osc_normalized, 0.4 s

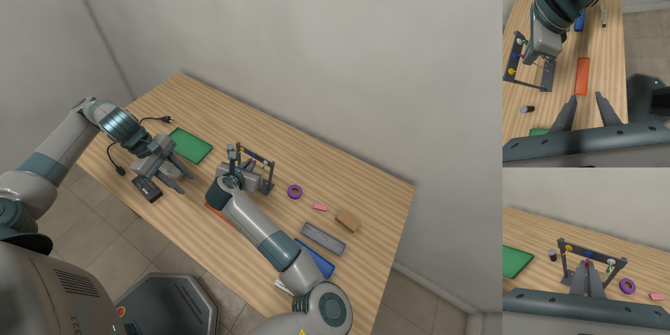R 684 72 166, 74 35 -57, 42 -91 0, 7. L 460 149 189, 24 -38 -89, -92 -38 -8, 46. Camera 355 -253 827, 40 39 -83, 72 -69 2

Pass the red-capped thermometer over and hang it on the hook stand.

[-0.001, 0.004, -0.002, 0.000, 0.000, 0.000, 0.53, 0.000, 0.000, 0.000, 0.000, 0.000, 0.000, 0.27]
